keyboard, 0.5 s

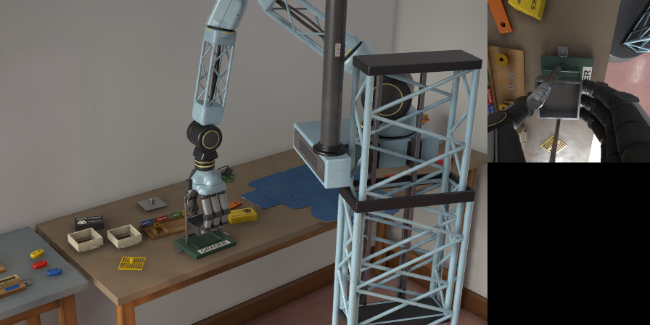R -118 993 1963, -1 100 0, 61 1 -79, 74, tips 0 -68 175, 30 29 179, 0 30 179, -30 30 180. Base. Camera 1078, 0 38 93, 100 0 0

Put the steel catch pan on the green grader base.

> f21 w1 x14
